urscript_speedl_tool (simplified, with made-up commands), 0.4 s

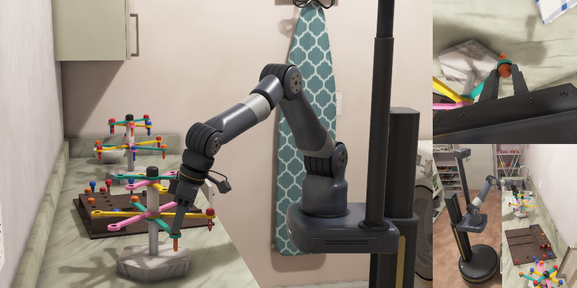R -95 472 1377, -30 95 1, -7 -1 -100, 24. Base. Camera 633, 0 19 98, 100 0 0

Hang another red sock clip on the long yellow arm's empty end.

speedl(in_tool([-0.001, 0.000, -0.001, 0.00, 0.00, 0.00]), a=5)
rq_move(167)
set_base([0.000, 0.000, 0.000])
